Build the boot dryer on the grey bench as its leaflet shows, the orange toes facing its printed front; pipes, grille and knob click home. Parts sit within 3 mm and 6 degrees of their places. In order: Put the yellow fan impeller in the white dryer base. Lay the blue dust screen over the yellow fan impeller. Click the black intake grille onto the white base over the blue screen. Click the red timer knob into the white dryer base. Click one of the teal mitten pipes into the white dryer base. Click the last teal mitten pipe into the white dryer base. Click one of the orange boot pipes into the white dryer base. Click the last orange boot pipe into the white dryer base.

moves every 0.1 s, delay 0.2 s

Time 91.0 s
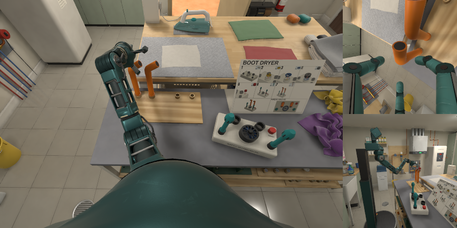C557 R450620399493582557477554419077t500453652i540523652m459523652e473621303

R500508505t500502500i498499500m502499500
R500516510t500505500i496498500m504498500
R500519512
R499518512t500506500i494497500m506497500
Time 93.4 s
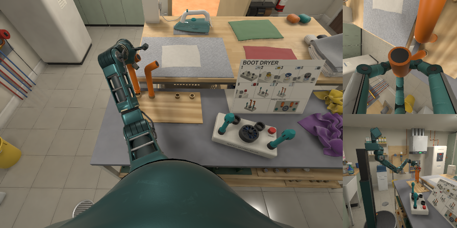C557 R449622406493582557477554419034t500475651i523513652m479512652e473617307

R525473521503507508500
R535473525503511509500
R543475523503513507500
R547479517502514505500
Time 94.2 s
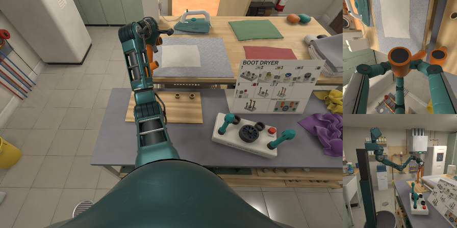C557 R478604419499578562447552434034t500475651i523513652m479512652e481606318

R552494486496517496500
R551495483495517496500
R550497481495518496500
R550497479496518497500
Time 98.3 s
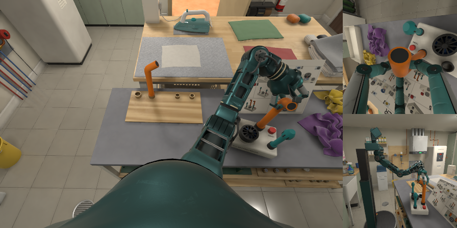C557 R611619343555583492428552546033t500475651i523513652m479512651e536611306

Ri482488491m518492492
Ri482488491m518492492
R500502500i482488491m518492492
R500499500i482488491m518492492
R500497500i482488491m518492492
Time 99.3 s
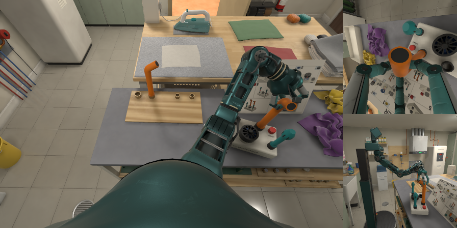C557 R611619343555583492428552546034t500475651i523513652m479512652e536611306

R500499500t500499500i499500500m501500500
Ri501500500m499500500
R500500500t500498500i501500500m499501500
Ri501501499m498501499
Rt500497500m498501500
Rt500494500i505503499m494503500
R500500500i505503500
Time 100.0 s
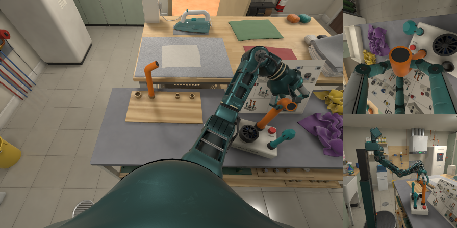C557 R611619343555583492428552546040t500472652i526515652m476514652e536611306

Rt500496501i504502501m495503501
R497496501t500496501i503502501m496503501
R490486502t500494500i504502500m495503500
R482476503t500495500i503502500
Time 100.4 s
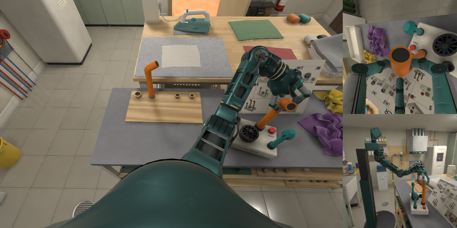C557 R611618343555583492428552546052t500466652i531518652m471517653e536611307

R474471505500498500500
R466473509499495499500t500497500i503502500m497502500
R458483515498491499500t500492500i507504500m492504500
R453494520498487499500t500492500i507504500
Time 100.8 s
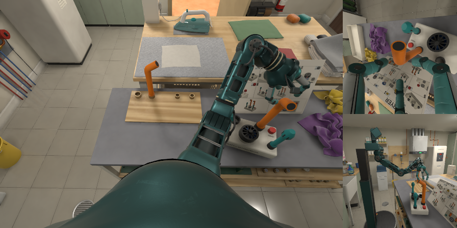C557 R600607346556583494427552543061t500461652i534520652m467519652e532609311

R451501521498484498500
R451504520499482498500
R452504520499482498500
R453504519499482499500
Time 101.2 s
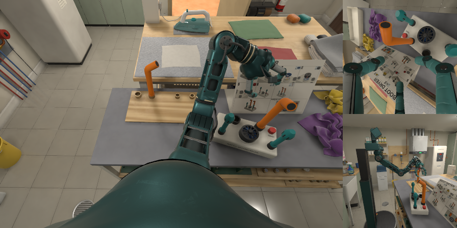C557 R579606355558581506420555524076t500453652i540523652m460523652e518615311

R455504518500482499500
R456505517500482499500
R457505516500482498500
R458505516500482498500
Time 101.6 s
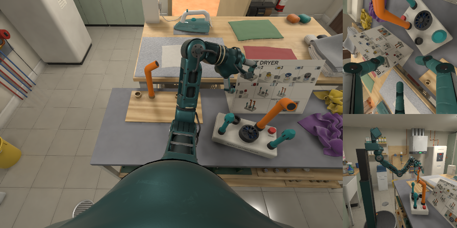C557 R559608364556580521418557501077t500453652i541523652m460523652e507621308

R458504515500482499500
R459504514500482499500
R460505514501481498500
R459505514501481498500
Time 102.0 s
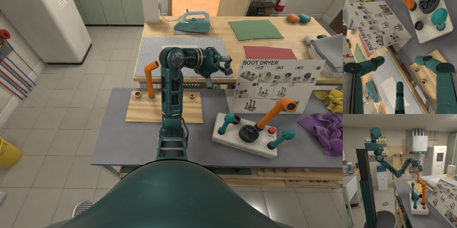C557 R540610371551578535422560479077t500453652i541523652m460523652e498625304

R459505513500482499500
R459505513500482499500
R459505513501482498500
R459505513501482498500
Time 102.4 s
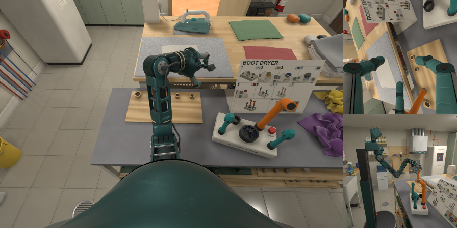C557 R522612377541577549433562459077t500453652i541523652m460523652e492629300

R459505513501482499500
R458506513501481499500
R457506513501481499500
R457507513502482499500
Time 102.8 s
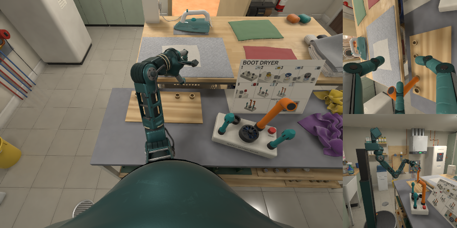C557 R505614383530575558446564445077t500453652i541523652m460523652e489631297

R457507513502482499500
R456508514503482499500
R456510516503482500500
R460513518503484500500
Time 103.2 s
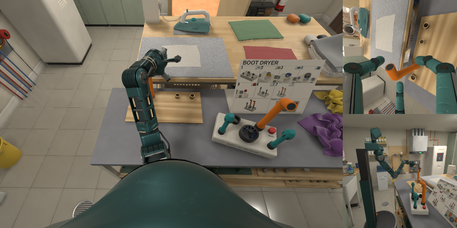C557 R486617389515574566465566434077t500453652i541523652m460523652e485632294

R474515518503489500500
R486513515502494500500
R495507508
R499501502500499501500
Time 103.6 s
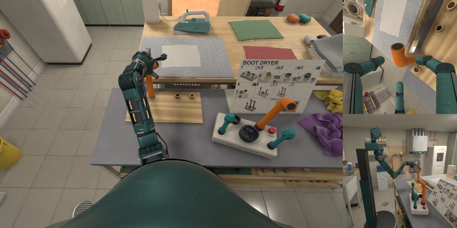C557 R471623397501571571479569431077t500453652i541523652m460523652e484632293

R501500499
hold
R501502502t500504500i496498500m504498500
R501506508t500505500
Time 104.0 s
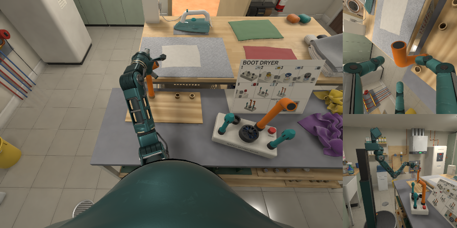C557 R470624398500571571479569431077t500453652i541523652m460523652e484632293

R502510512t500505500i496498500m504498500
R501512513t500501500i499500500m501500500
R501512511t500504499i494497499m506497499
R500509508t500501500i499499500m501500500
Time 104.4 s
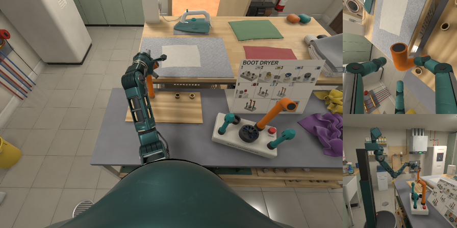C557 R471627402500571570479569431068t500458652i537521652m463521652e484632295

R500506506t500506500i495497500m505497500
Rt500510501i492495501m508495501
Rt500511500i490494500m510494500
Rt500512500i490494500m510494500
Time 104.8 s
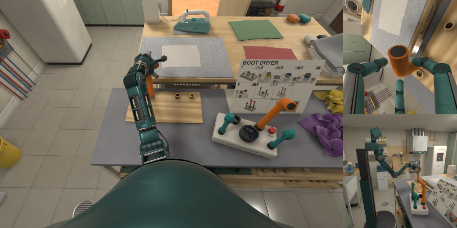C557 R471630405500571570479569431056t500464652i532518652m468518652e484631295

Rt500504499i496497499m504498499
Rt500509497i489494496m511494496
Rt500514494i482489491m518490491
Rt500515494i480489490m519489491
R500497500
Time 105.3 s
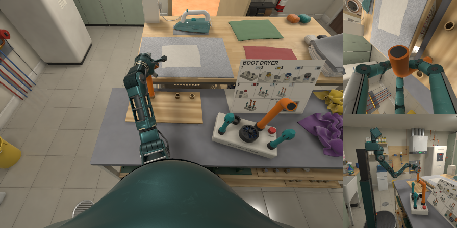C557 R471630405500571570479569431036t500475651i524514652m477513651e484631295

R500491500
R500484500
R500478500
R500479500
R500488500
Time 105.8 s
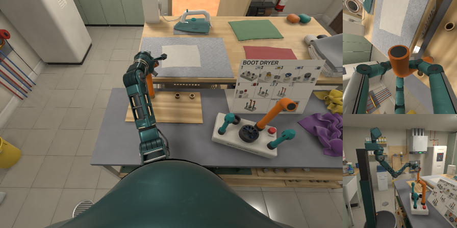C557 R471626405500571571479569431035t500475651i524514652m478513651e484629298

hold
R500500499
hold
R503497499500501500500
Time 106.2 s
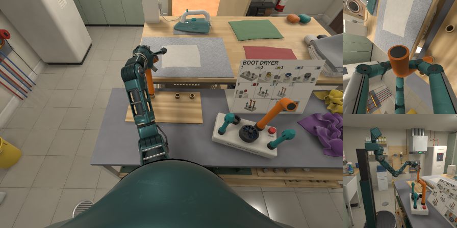C557 R471621405500571571479569431035t500475651i524514652m478513651e483628299

R511489497500504499500
R521484494499508499500
R530486490499513500500
R536489487499517500500
R539491487499518500500
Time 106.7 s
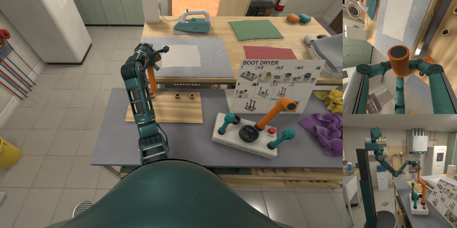C557 R477617403507571570474569432035t500475651i524514652m478513651e484627300

R538491487499518500500
R537493487500518500500
R536494486500518500500
R536494486499518500500
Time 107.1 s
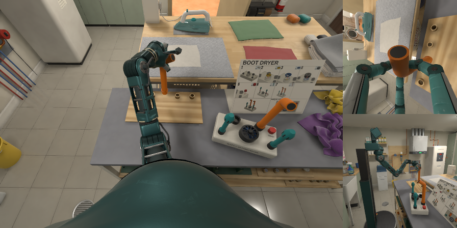C557 R492614398522572566458568439035t500475651i524514652m478513651e485627301

R535494486499518500500
R535495486500518500500
R535495486500518500500
R534494486500518499500m517491492
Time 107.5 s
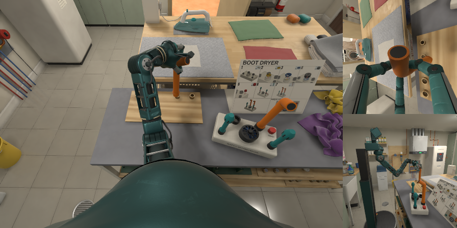C557 R510611390540573556442567455035t500475651i524514652m478513651e487626303

R534495486500518500500
R535495485500518500500m517491492
R534495485500518500500m517491492
R534496484500518500500m518492492
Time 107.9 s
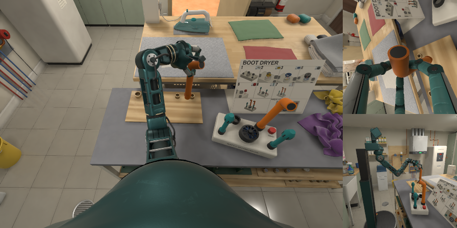C557 R526609384553573543431567472035t500475651i524514652m478513651e491623306

R534496484500518500500m518492492
R534495484500518500500m518492492
R534496483500518500500m518492492
R535496483500518499500m518492492
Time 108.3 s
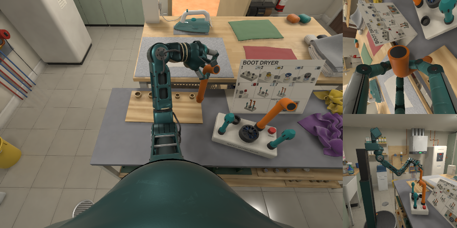C557 R541607376563572528426567492035t500475651i524514652m478513651e496620310

R535496482500518499500m518492492
R535496482500517500500m518492492
R536497482500517500500m518492492
R537497481500518499500m518492492
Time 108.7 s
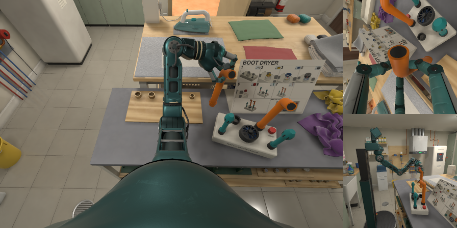C557 R557605368569572510427568512035t500475651i524514652m478513651e503616313

R537498480500518499500m518492492
R537500479500517500500i481488491m518492492
R534505481500515500500m518492492
R525511486500512499500m518492492
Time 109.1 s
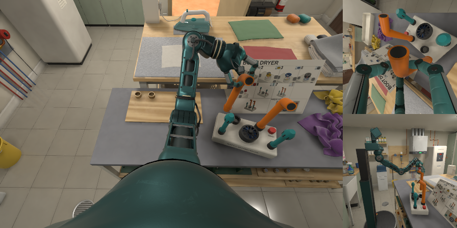C557 R573604359569572491434568531035t500475651i524514652m478513651e513611315

R515513491500507499500m518492492
Rm518492492
Rm518492492
R499500500m518492492
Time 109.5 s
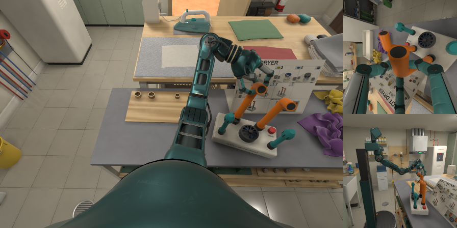C557 R582608353568571481439568541035t500475651i524514652m478513651e517610315

R500500500m518492492
R500503500m518492492
R500509501m518492492
R499514500m518492492
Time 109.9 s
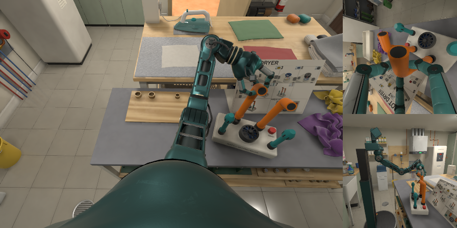C557 R583609353568571481439568541035t500475651i524514652m478513651e518611315

R499514500m518493492
R499512500m518493492
R500511500m518493492
R500511500m518493492
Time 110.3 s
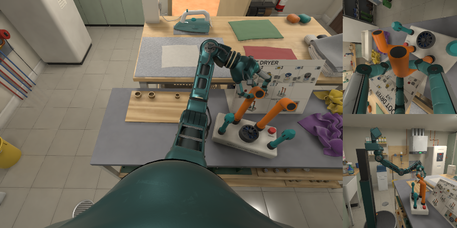C557 R583615353568571481439568541035t500475651i523514652m478513651e517613313

R500512500m518493492
R500510500m518493492
Rm518493492
R500506500i482489491m518493492
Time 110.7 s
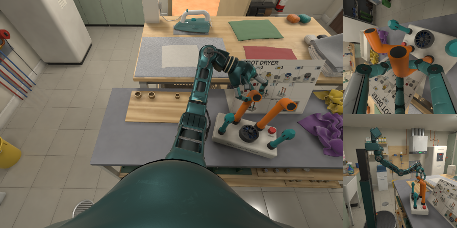C557 R583619353568571481440568541035t500475651i523513651m478513651e517614312

Ri482489491m518493492
Ri482489491m518493492
R500504500i482489491m518493492
R500500501i482489491m518493492
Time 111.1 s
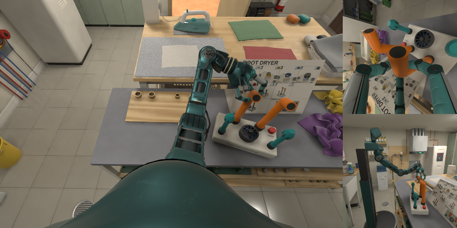C557 R583619353568571482440569541035t500475651i523513651m478513651e517615312

R500498501i482489491m518493492
R500498500i482488491m518493492
R500498500i482488491m518493492
Ri481488491m518493493
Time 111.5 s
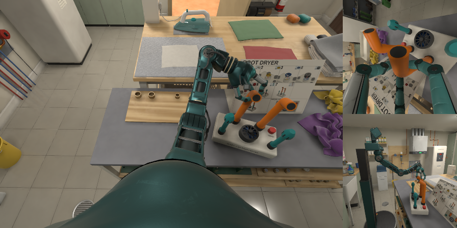C557 R582619353568571481439568541035t500475651i523514651m478513651e517615312

Ri481488491m518493493
Rt500508497i488492495m511496496
R500499500t500501499i498499499m502499499
Rt500499500i501500500m499500500
R501500500t500498500m499501500
Rt500498500i501500500m498501500
R500500500t500497500i501501500m498501500
Rt500494500i504502499m495503500
Rt500494501i505503500
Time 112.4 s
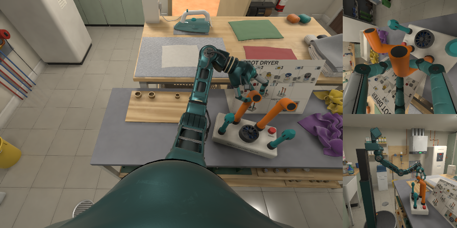C557 R583618353568571481439568541042t500472652i527515652m475514652e517614312

Ri504502500m496502501
Ri501501501
R495495501t500494500i504502500m494503500
R488488503m495503500
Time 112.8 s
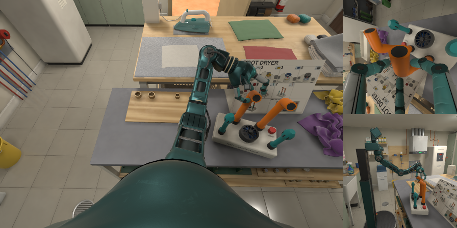C557 R583618353568571481439568541052t500466652i531518652m471517652e517614312

R480479506i503502500
R474474508t500499500i501500500m499501500
R471470509t500495500i505503500m495503500
R470468509t500489500i509505500m490506500
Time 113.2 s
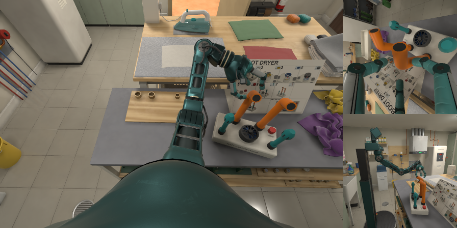C557 R575610356568571481439568541062t500461652i534520652m466519652e513611316

R474472508t500484500i514508500m486508500
R480479506
R488488504
hold
